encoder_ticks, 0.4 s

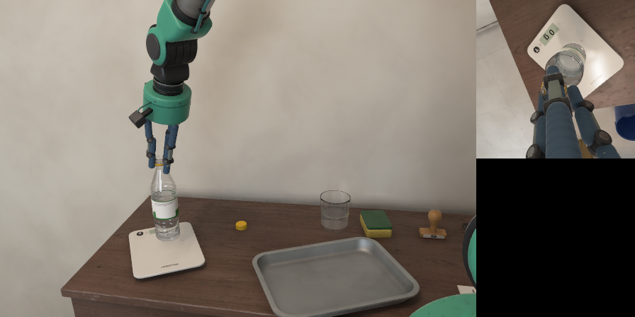R joints 37 10 30 90 0 29 30, 648 -472 246, 27 -21 -94, -90 -41 -17, 29. Torso joints 143. Camera 237 416 614, 23 -91 -36, -97 -23 -5
2472,2162,2394,3075,2044,2380,2392,29,143

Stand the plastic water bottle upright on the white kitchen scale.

2454,2161,2403,3085,2052,2364,2383,18,143
